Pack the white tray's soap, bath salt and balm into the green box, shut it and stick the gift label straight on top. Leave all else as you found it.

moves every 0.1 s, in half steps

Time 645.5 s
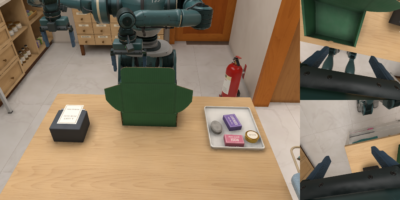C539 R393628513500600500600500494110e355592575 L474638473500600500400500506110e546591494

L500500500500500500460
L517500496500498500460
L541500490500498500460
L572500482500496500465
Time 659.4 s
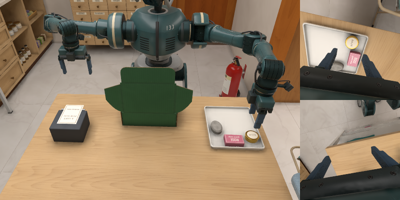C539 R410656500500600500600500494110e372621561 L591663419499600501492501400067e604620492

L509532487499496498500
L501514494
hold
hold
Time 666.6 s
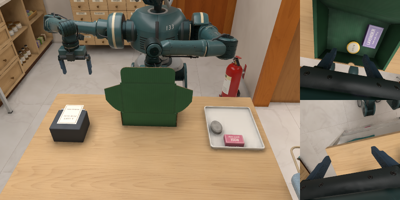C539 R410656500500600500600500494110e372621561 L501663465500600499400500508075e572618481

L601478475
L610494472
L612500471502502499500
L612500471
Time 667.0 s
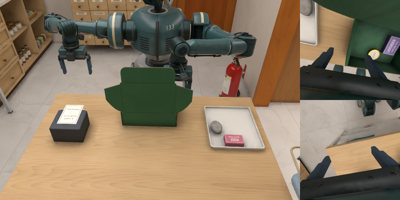C539 R410656500500600500600500494110e372621561 L525661459500600500400500509085e592619486

L614498470
L611498466
L606500453
L599500439
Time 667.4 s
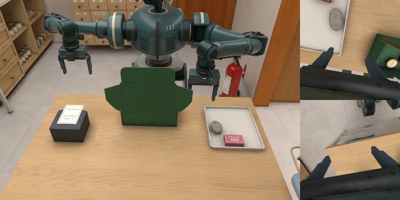C539 R410656500500600500600500494110e372621562 L549661449500600500400500509085e607621493

L587502425
L575502413
L565502406e476494485
L560504402e458488475
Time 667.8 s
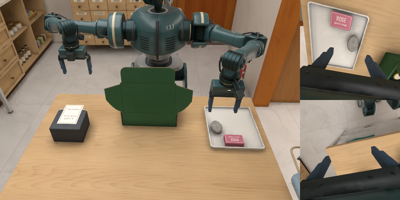C539 R410656500500600500600500494110e372621562 L566661430500600501400500509085e606622493

L552504404
L546506413
L531518442
L513536472
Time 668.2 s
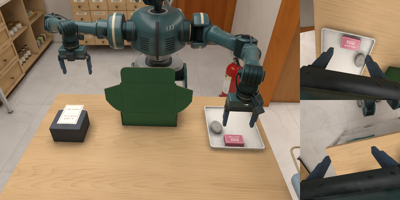C539 R410656500500600500600500494110e372621561 L575664415500600501400500509085e594621486

L501530490
hold
hold
L500500500
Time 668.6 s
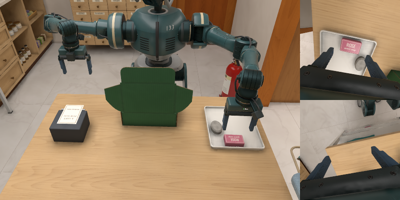C539 R410656500500600500600500494110e372621561 L574667414500600500400500509085e594623486

hold
L499518498
L498542497
L497556495500502500500
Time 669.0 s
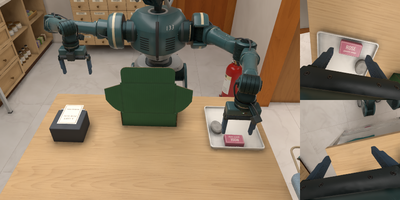C539 R410656500500600500600500494110e372621561 L574673414500600500400500509085e594625486

L498556497
L499552498
L502544499
L500526500
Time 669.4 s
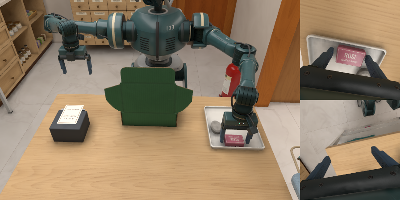C539 R410656500500600500600500494110e372621561 L574684413500600500400500509085e594630485

hold
L500500500
L500500500500500500476
hold
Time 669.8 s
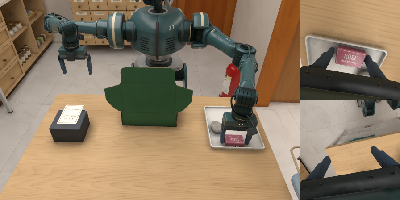C539 R410656500500600500600500494110e372621561 L574684413500600500400500509078e594631485

hold
hold
hold
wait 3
L500472500500500500490
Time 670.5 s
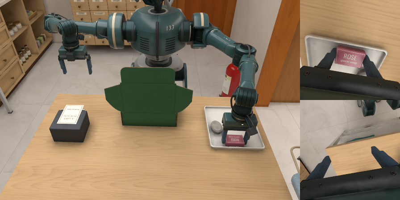C539 R410656500500600500600500494110e372621561 L574684413500600500400500509069e594631485

L499442503
L491416515
L482410531
L469432558
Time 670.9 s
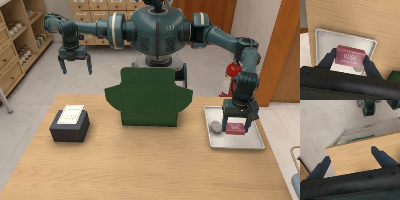C539 R410656500500600500600500494110e372621561 L572668417501600500400501510069e596624487

L453464583501500502500
L446480597
L439484601
L429488596
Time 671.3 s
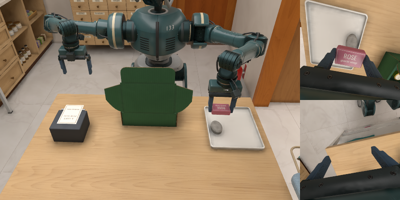C539 R410656500500600500600500494110e372621561 L561662437500600499400500510069e607622494

L416490583503498501500
L399492561
L386494538e442484466
L380498518
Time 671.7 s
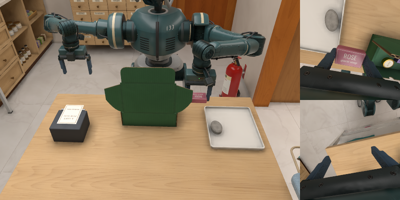C539 R410656500500600500600500494110e372621561 L539660451500600500400500509069e601620490

L377500505
L381506500
L388508501
L410512504
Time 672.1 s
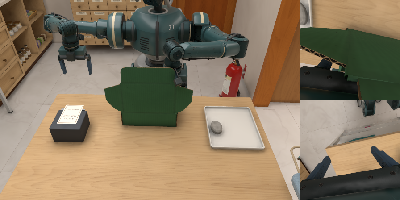C539 R410656500500600500600500494110e372621561 L513661451500600501400500509069e581619482

L437512505
L466506503
hold
L500500500
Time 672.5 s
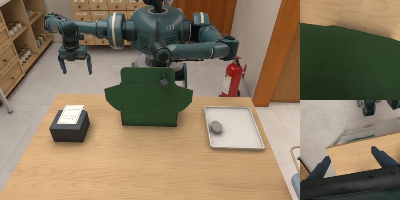C539 R410656500500600500600500494110e372621561 L504662452500600500400500509069e573619481

hold
L500502500
L500522500500498500500
L501548502
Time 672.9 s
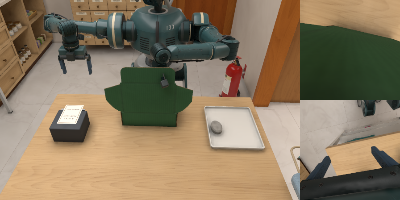C539 R410656500500600500600500494110e372621561 L504664452500600500400500508069e573620481

L503566501
L502574499
L500570500
L500558500
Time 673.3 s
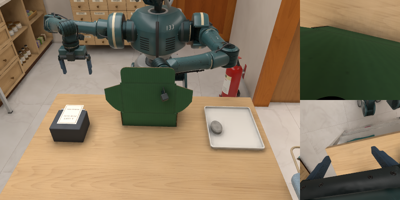C539 R410656500500600500600500494110e372621561 L505679452500600500400500508069e575628480

L500536500
L500516500500500500510
L500504500
hold
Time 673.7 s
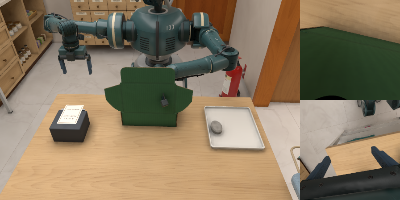C539 R410656500500600500600500494110e372621561 L505685452500600500400500508079e575630480

hold
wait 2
L500474500
L500446500
L500422500
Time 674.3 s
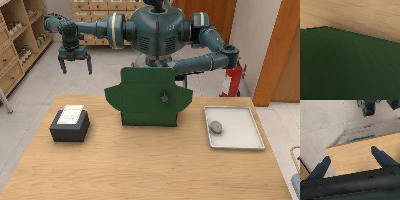C539 R410656500500600500600500494110e372621561 L505679452500600500400500508079e575627480

L500414500e496450505
L500426500
L500446500
L500472500
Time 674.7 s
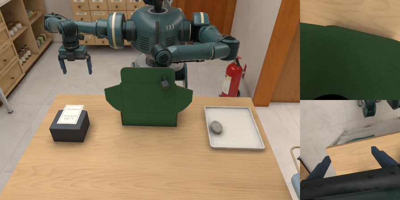C539 R410656500500600500600500494110e372621561 L505663452500600500400500508079e574619481

hold
hold
hold
B495499499
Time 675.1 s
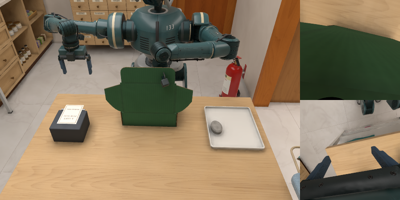C539 R410656500500600500600500494110e372621561 L505662452500600501400500508079e573618481

B483497497
B468496495
B460495494
B462495494
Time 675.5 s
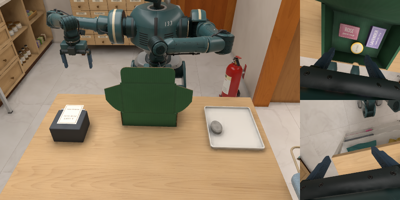C539 R408656516500600500600500492110e371621575 L502662467500600500400500509079e571618492

B474496496
hold
L501502497500500500500
hold
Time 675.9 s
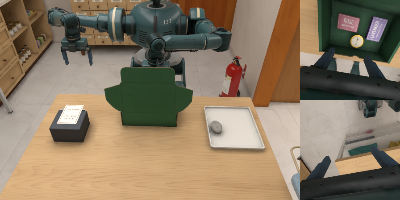C539 R408656520500600500600500492110e370621583 L501662471500600500400500510079e570618498

L500500500
hold
hold
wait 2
R500500500499502498500
